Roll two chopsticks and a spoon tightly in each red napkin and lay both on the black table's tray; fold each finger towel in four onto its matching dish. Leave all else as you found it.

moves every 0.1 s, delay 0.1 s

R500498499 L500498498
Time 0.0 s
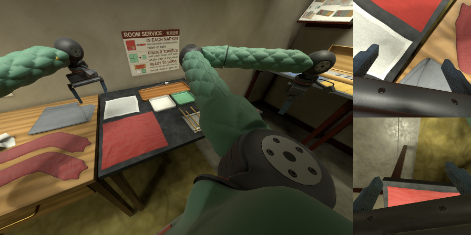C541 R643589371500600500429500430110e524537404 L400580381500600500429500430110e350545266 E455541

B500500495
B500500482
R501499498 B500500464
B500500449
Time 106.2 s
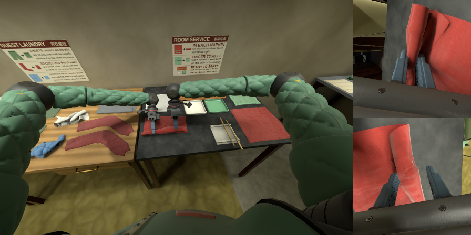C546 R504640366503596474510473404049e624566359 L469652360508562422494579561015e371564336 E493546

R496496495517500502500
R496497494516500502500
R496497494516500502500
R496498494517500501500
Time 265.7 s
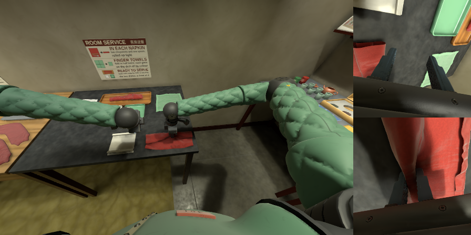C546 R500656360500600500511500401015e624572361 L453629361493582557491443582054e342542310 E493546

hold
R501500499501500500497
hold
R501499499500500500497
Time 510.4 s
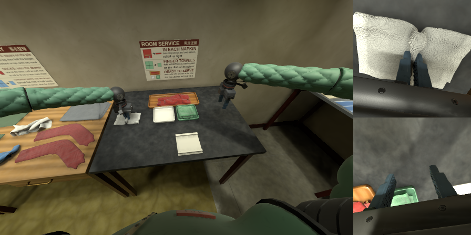C546 R578621394500600500511500401059e676547316 L416657398500600500400500494007e339554309 E493546

L499503498
hold
L499502498
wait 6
L499503498
hold
hold
hold
hold
hold
L499502498
hold
hold
hold
hold
hold
L499503498
hold
hold
hold
hold
L499502498
hold
hold
hold
hold
L499498499
L498496498
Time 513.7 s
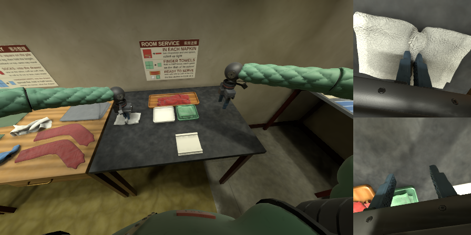C546 R578621394500600500511500401059e676547316 L416657398500600500400500494007e339554309 E493546

L498492498
L499487498
R500498498 L499482499500500499500
L499480499
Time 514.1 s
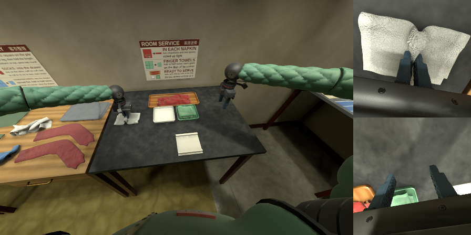C546 R578621394500600500511500401059e676547315 L415654397500600500400500494007e338553308 E493546

L500479499
L501478500
L501479500500499500500e505492506
L502479500
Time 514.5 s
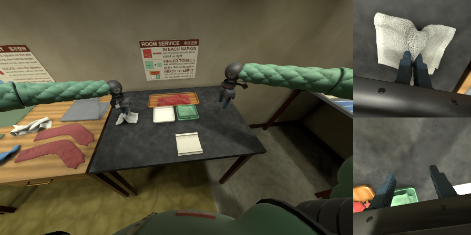C546 R578621394500600500511500401059e676547315 L416646398500600500400500494007e337551306 E493546

L504480500500499500500
L505480500
L507481501500498500500
L508481501
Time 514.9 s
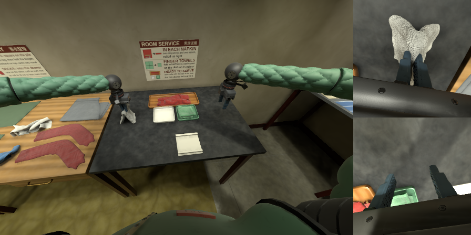C546 R578621394500600500511500401059e676547315 L417638398500600500400500492007e337547306 E493546

L510483502500499500500
L512485502500499500500
L516489502e513497516
L518492503e514497517
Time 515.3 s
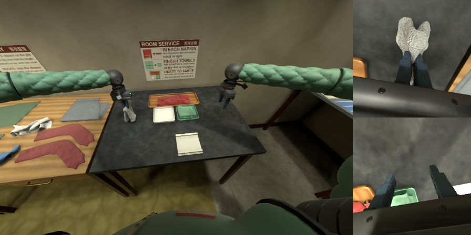C546 R578621394500600500511500401059e676547315 L422632399500600500400500490007e339545308 E493546

L518495503500499500500e515498517
L518497502
L519496503
L519494504500499499500
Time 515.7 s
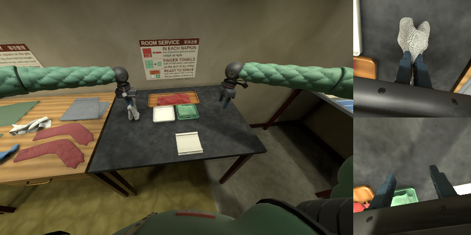C546 R578620394500600500511500401059e676547315 L430629401500600500401500489007e343541313 E493546

L517498502
L514498501
L510498501
L507498501
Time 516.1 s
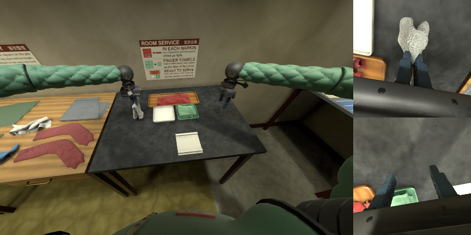C546 R578620394500600500511500401059e676547315 L437628402501600499401500489007e347542317 E493546

L503498500
hold
hold
hold
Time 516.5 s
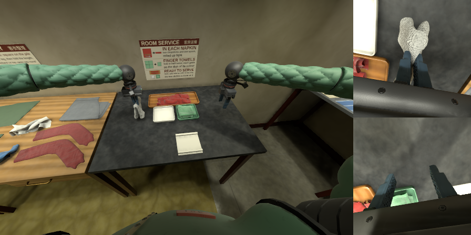C546 R578620394500600500511500401059e676547315 L438628403501600499401501489007e348542318 E493546

hold
hold
hold
L500499499
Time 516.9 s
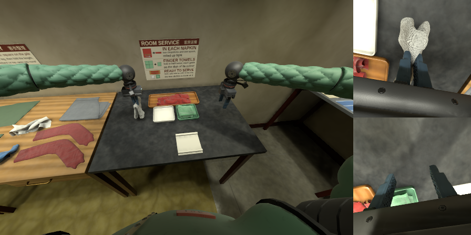C546 R578620394500600500511500401059e676547315 L438628403501600499401501489007e348542318 E493546

hold
hold
hold
hold
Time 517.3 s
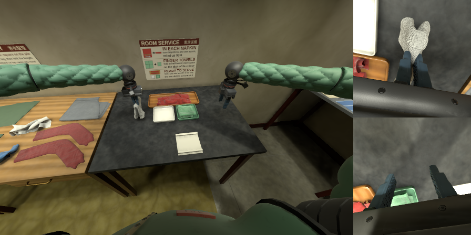C546 R578620394500600500511500401059e676547315 L438628403501600499401501489007e348542319 E493546

hold
hold
hold
hold
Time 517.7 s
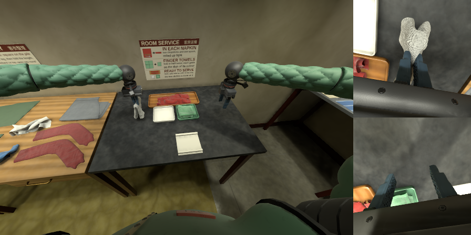C546 R578620394500600500511500401059e676547315 L438628403501600499401501489007e348542319 E493546

hold
hold
hold
hold
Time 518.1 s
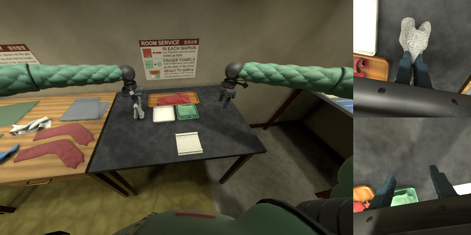C546 R578620394500600500511500401059e676547315 L438628403501600499401501489007e348542319 E493546

hold
L501499499
L504499499500500501500
L507500499500500502500
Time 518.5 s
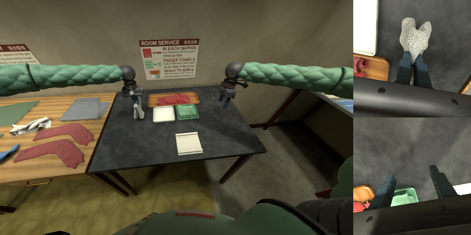C546 R578620394500600500511500401059e676547315 L439628403501600499401500489007e348542319 E493546

L510500499500500502500
L513501499500500502500
L514501500500500503500
L514502500500500503500
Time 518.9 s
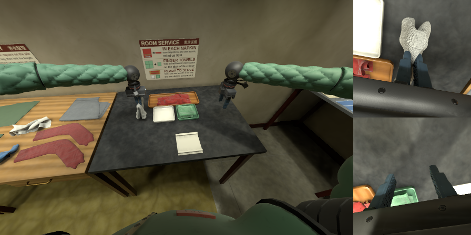C546 R578620394500600500511500401059e676547315 L443629403497600499401497489007e351542322 E493546

L515502499500500502500
L514502499500500502500
L514501499500500503500e519500516
L514502499500500504500e521498517
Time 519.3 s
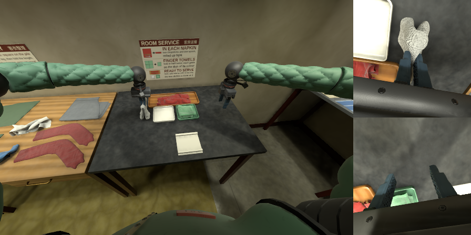C546 R578620394500600500511500401059e676547315 L450630403494600499401494489007e356542327 E493546

L514503500500500504500
L514503500500500505500
L513503500500500506500
L513504500499500506500
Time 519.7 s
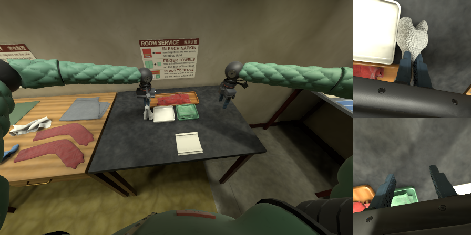C546 R578620394500600500511500401059e676547315 L456632403487599499401487489007e363540332 E493546

L512505500499500506500
L512505500499500506500
L513505500500500506500
L512505501500500506500
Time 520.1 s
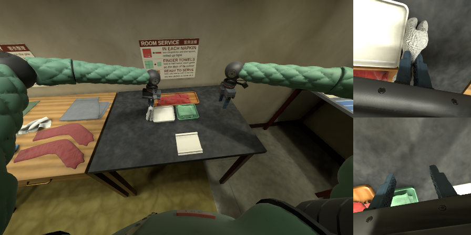C546 R578620394500600500511500401059e676547315 L461634404478598497403478489007e371540338 E493546

L513505501500500506500e528501516
L512505501499500506500
L512505500499500506500
L512506500499500506500
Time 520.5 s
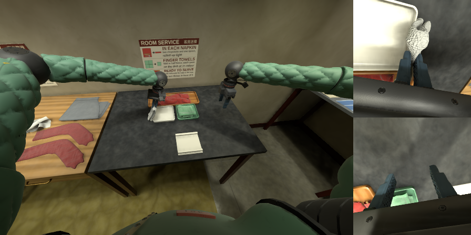C546 R578619394500600500511500401059e676546315 L466637405470595497405470489007e380539343 E493546

L512507500500500506500
L511507500500500505500
L512507500500500505500
L511506500500500506500
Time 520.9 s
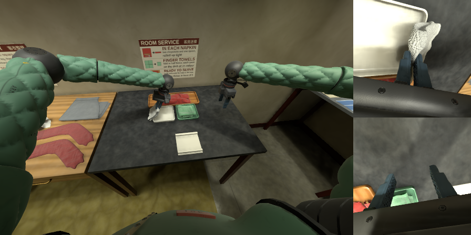C546 R577619394500600500511500401059e675546315 L471640405463593496408463489007e389540347 E493546

L513507500499500506500
L512507501499500505500
L512507500500500504500
L511507500500500504500
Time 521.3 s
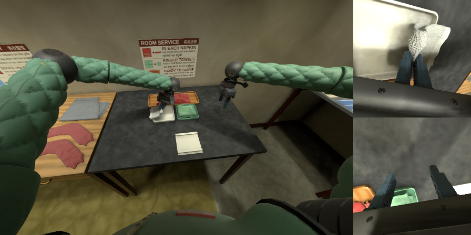C546 R577619394500600500511500401059e675546315 L477643406456590495411456490007e398542351 E493546

L511507500500500504500e527508509
L511507500500500505500
L512506501500500505500
L512507500499500505500
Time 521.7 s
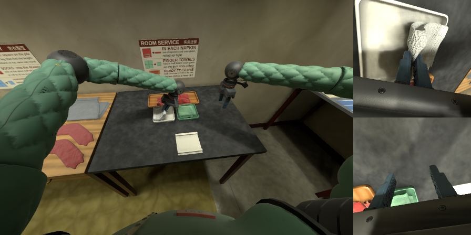C546 R577620393500600500511500401059e675546315 L481647406450587495414450490007e407544354 E493546

L512506500499500505500
L511505500500500505500
L509503500500500505500
L507501500500500504500
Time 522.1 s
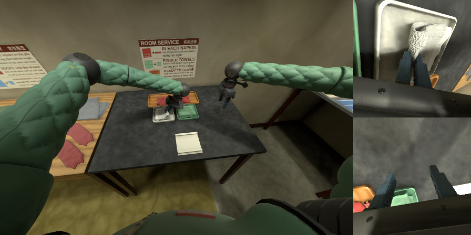C546 R577620393500600500511500401059e675546315 L486650407444583494418444490007e415547356 E493546

L505500499500500503500
hold
L500499499
hold
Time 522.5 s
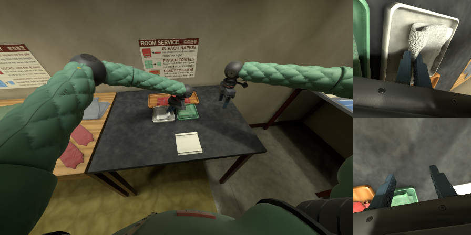C546 R577620393500600500511500401059e675546315 L488651407442581494420441490007e420548357 E493546

hold
L498497499499500500508
L497496498499501500515
L498493499
L500491499
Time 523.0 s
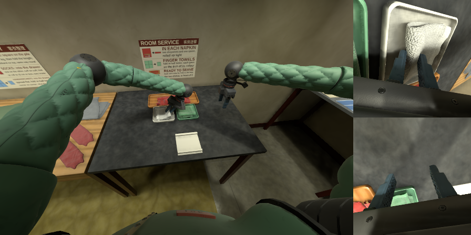C546 R577620393500600500511500401059e675546315 L488650407442581493420441491022e420548357 E493546

L503488499500500499500e507497501
L506487499500500498500
L508485500
L507487499501500498506
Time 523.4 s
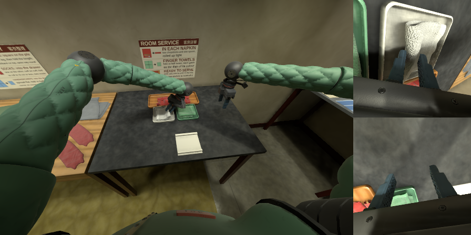C546 R577620393500600500511500401059e675547315 L489647407443582493419442492022e420545357 E493546

L505485499501500496500
L502484498501500494512
L500484498501500491500
L499485497501500490506
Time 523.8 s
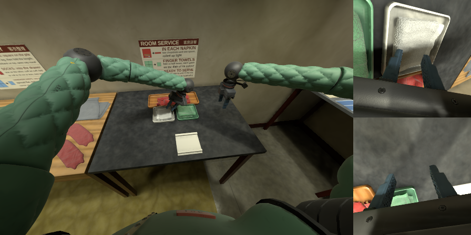C546 R577620393500600500511500401059e675547315 L492642407447585494416447491034e417543356 E493546

L497485497501499490500
L497486496501500490506
L496486497501500489500e479501494
L495486496501500489507e480500494
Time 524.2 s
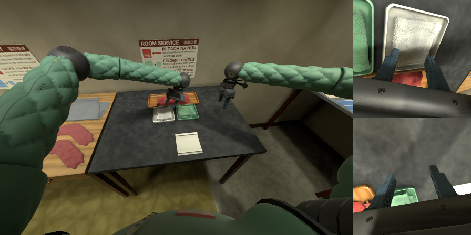C546 R577620393500600500511500401059e675547315 L492636406459591496409459490046e408541354 E493546

L495486495501500489500
L494486495501500489508
L493488494501500490500
L492488494501500491508
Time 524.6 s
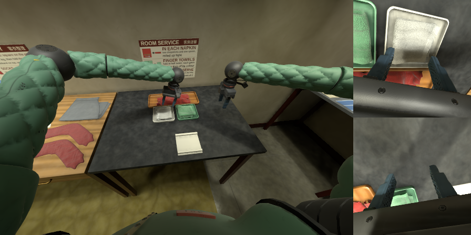C546 R577620393500600500511500401059e675547315 L490630405474597497404474490061e396539350 E493546

L492490493501500492500
L491490493501500492508
L490490492501500492500
L490490492501500491505
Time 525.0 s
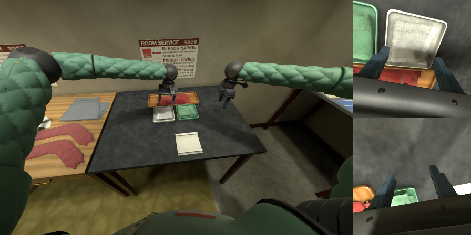C546 R577620394500600500511500401059e675547315 L487626403486599498402486490077e386540346 E493546

L491491493501499492500
L492493494500499494503
L494494495500500495500
L496496496
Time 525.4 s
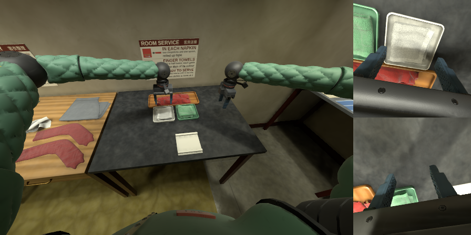C546 R577620394500600500511500401059e676547315 L484623400497600500401497489085e377541341 E493546

L498497497500500498500
Le503502502
hold
hold
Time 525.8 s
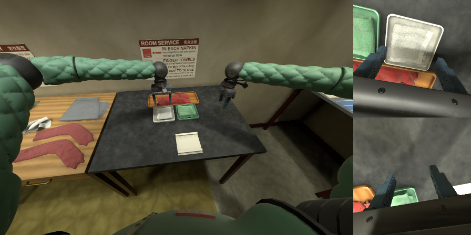C546 R578620394500600500511500401059e676547315 L483623400500600499401500489085e374542339 E493546

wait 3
L499499499
hold
L499499499
hold
hold
R499496496500500500503 L496496494
R499494492500500500505 L493494488500500500503
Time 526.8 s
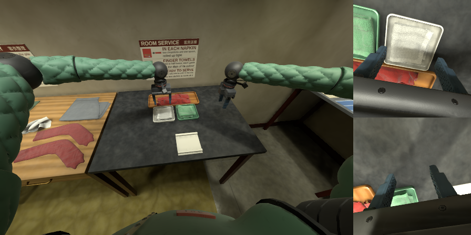C546 R578620394500600500511500401059e676547315 L483623400500600499401500489085e374542339 E493546

R499491487 L490491481
R498489483500500500505 L488489475500500500504
R498487480 L485486470e483494488
R499486478500500500505 L482485467500500500506e480492485
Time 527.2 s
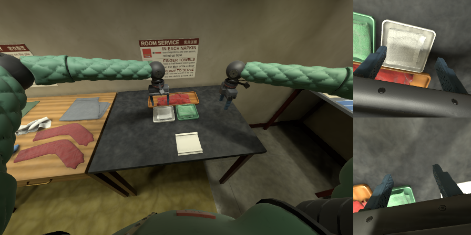C546 R577617389500600500511500401069e677546313 L479620393500600500401500489085e369540336 E493546

R499485477 L481484466e478492483
R499485477500500500505 L482484465500500500508
R499485477 L482484465
R499486477500500500505 L482485466
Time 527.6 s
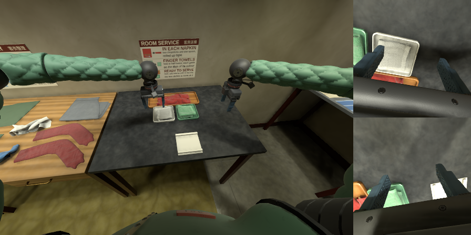C546 R577612381500600500511500401079e680545308 L472614380500600500401500489093e359536328 E493546

R499485477 L481484465
R499485477500500500505 L481484464500500500503e479494479
R499485476 L481484464e481493479
R499486477499499500505 L482484465e481495479
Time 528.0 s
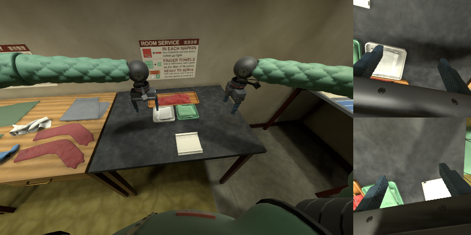C546 R577606372500600500511500401089e683545303 L465608366500600500401500489096e349533319 E493546

R499486477 L482484465e481496478
R498486477500500500504 L482485466500500500504e483496478
R498486479 L483486468
R499487482 L485487472
